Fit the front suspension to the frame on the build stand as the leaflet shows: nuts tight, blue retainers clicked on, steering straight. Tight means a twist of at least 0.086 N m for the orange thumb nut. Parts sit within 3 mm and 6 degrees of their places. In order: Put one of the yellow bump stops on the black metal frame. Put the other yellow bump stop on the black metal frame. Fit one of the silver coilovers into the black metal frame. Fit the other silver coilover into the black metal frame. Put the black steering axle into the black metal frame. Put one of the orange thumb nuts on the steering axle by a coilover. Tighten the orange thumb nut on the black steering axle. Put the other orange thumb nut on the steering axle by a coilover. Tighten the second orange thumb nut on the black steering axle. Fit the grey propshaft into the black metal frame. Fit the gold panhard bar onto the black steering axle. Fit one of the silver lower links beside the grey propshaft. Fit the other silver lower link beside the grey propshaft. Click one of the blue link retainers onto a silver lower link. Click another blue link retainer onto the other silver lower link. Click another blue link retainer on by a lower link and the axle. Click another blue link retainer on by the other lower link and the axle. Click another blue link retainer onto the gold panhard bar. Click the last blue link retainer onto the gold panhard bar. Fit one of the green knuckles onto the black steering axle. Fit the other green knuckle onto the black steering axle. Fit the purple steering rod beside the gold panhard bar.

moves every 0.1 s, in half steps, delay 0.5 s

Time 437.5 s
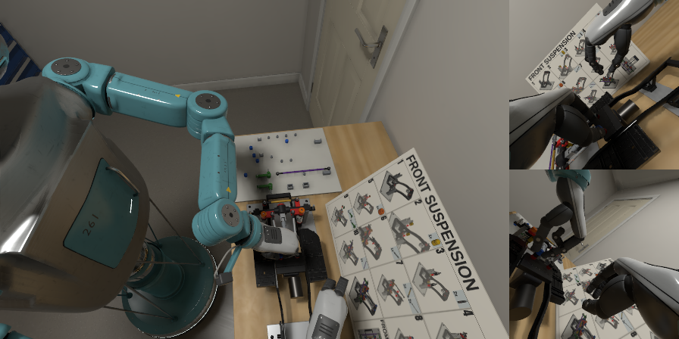C556 R535647272536582544531445578012t515533624i521560625m504560625e445639227 L510654293505600500401505491000t516463624i516443626m506455564e468610363

L506498508t504480491
L507492510t505479491
L508490512t503505502i498493504m500502512
L508490512t504496499i499496501m500502511
Lt505486495i501504498m500501506
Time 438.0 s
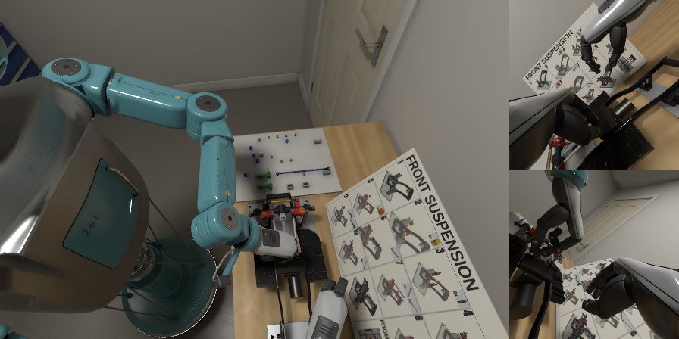C556 R535647271536582544531445578012t515533624i521560625m504560625e445639227 L509655292505600500400505492000t513458623i519456622m506455563e468611363

Lt507476490i503511493m500500497
Li502511493m500500497
L510496506i502511493m500500497
Lm500500497
L500500500500500500500
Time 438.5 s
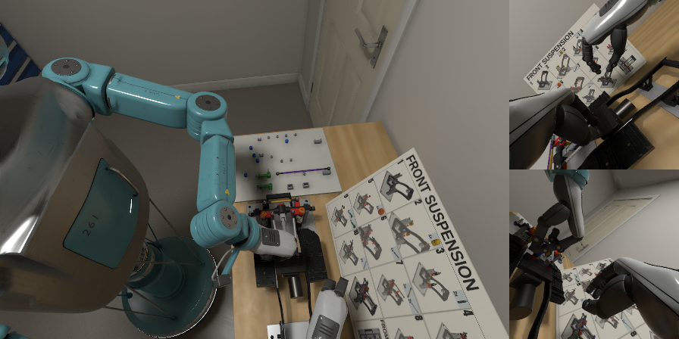C556 R535647271536582544531445578012t515533624i521560625m504560625e445639227 L509654292505600500400505492000t511460623i518458621m506457572e468610363

Li502510494m500500497
Lm500500497
hold
L500500500i502511494m500499498
Lt509480491
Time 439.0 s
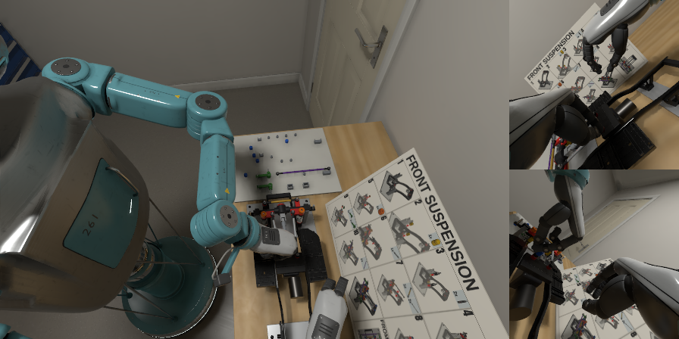C556 R535647272536582544531445578012t515533624i521560625m504560625e445639227 L509654293505600500400505491000t509458623i519459620m506457567e468610363

hold
Li502512493m500499499
hold
L500500500
hold
